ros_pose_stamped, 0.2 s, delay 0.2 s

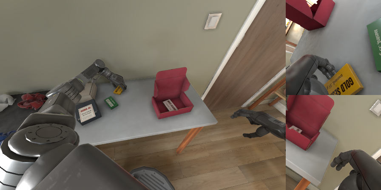R 501 -216 919, 16 28 -95, 67 67 31, 70, tips 15 4 124, 24 89 126, 6 89 125, -10 41 67, -21 39 59. L 487 512 817, 22 2 -97, -18 98 -2, 55, tips 15 -9 125, 24 -79 126, 6 -79 126, -10 -41 66, -21 -39 59. Base. Head 31 45. Camera 81 42 1379, 57 37 -74, 52 -85 -2
right_pose: {position: {x: 0.5009, y: -0.2159, z: 0.9187}, orientation: {x: 0.372, y: 0.914, z: 0.161, w: 0.024}}
right_gripper: {position: 0.0702}
right_thumb: {thumb_x: 0.0152, thumb_y: 0.0040, thumb_z: 0.1244}
right_index: {index_x: 0.0237, index_y: 0.0890, index_z: 0.1257}
right_middle: {middle_x: 0.0060, middle_y: 0.0895, middle_z: 0.1254}
right_ring: {ring_x: -0.0097, ring_y: 0.0406, ring_z: 0.0666}
right_little: {little_x: -0.0211, little_y: 0.0390, little_z: 0.0595}
left_pose: {position: {x: 0.4873, y: 0.5120, z: 0.8166}, orientation: {x: -0.090, y: 0.990, z: 0.002, w: 0.112}}
left_gripper: {position: 0.0552}
left_thumb: {thumb_x: 0.0150, thumb_y: -0.0087, thumb_z: 0.1249}
left_index: {index_x: 0.0236, index_y: -0.0788, index_z: 0.1258}
left_middle: {middle_x: 0.0061, middle_y: -0.0791, middle_z: 0.1256}
left_ring: {ring_x: -0.0103, ring_y: -0.0405, ring_z: 0.0657}
left_little: {little_x: -0.0212, little_y: -0.0395, little_z: 0.0593}
base: {forward: 0.0000, left: 0.0000, turn_left: 0.000}
head: {pan: 0.547, tilt: 0.790}

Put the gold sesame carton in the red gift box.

right_pose: {position: {x: 0.5011, y: -0.2158, z: 0.9187}, orientation: {x: 0.372, y: 0.914, z: 0.161, w: 0.023}}
right_thumb: {thumb_x: 0.0153, thumb_y: 0.0038, thumb_z: 0.1243}
right_index: {index_x: 0.0237, index_y: 0.0892, index_z: 0.1257}
right_middle: {middle_x: 0.0061, middle_y: 0.0900, middle_z: 0.1249}
right_ring: {ring_x: -0.0097, ring_y: 0.0408, ring_z: 0.0665}
right_little: {little_x: -0.0213, little_y: 0.0394, little_z: 0.0591}
left_pose: {position: {x: 0.4865, y: 0.5139, z: 0.8134}, orientation: {x: -0.089, y: 0.990, z: 0.008, w: 0.111}}
left_gripper: {position: 0.0379}
left_thumb: {thumb_x: 0.0160, thumb_y: -0.0225, thumb_z: 0.1238}
left_index: {index_x: 0.0235, index_y: -0.0759, index_z: 0.1256}
left_middle: {middle_x: 0.0061, middle_y: -0.0707, middle_z: 0.1243}
left_ring: {ring_x: -0.0103, ring_y: -0.0405, ring_z: 0.0627}
left_little: {little_x: -0.0212, little_y: -0.0395, little_z: 0.0563}
base: {forward: 0.0000, left: 0.0002, turn_left: 0.000}
head: {pan: 0.546, tilt: 0.790}
